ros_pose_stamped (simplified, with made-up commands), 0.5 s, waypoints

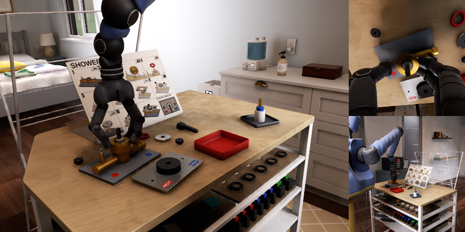R 786 111 80, 0 0 -100, -42 -91 0, 49, tips 0 -36 176, 15 35 178, -15 35 178. Camera 233 694 420, 50 -80 -33, -85 -52 -4
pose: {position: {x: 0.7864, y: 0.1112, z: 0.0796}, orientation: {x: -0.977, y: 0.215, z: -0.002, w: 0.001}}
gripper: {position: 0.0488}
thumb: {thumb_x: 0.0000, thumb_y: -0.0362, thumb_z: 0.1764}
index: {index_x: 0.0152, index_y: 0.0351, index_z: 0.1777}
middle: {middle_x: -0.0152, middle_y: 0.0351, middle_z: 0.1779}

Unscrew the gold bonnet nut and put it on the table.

pose: {position: {x: 0.7847, y: 0.1109, z: 0.0799}, orientation: {x: -0.961, y: -0.277, z: -0.003, w: 0.001}}
gripper: {position: 0.0341}
thumb: {thumb_x: 0.0000, thumb_y: -0.0161, thumb_z: 0.1708}
index: {index_x: 0.0152, index_y: 0.0211, index_z: 0.1744}
middle: {middle_x: -0.0152, middle_y: 0.0202, middle_z: 0.1747}
